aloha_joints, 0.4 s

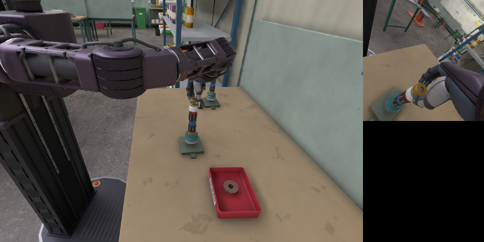R joints 90 14 -89 63 125 -78 -74, 512 49 215, 0 1 -100, -49 87 1, 27, tips 13 20 105, 20 60 105, 5 58 105, -8 34 55, -18 33 50. Torso joints 642. Camera 521 -537 506, -7 83 -55, 99 11 3
[1.567, 0.244, -1.562, 1.101, 2.188, -1.367, -1.290, 0.33, 0.013, 0.020, 0.105, 0.020, 0.060, 0.105, 0.005, 0.058, 0.105, -0.008, 0.034, 0.055, -0.018, 0.033, 0.050, 0.642]

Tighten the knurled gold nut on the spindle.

[1.700, 0.421, -1.751, 1.515, 1.976, -0.860, -0.483, 0.10, 0.014, 0.033, 0.101, 0.019, 0.053, 0.104, 0.005, 0.051, 0.103, -0.008, 0.034, 0.052, -0.017, 0.033, 0.047, 0.637]
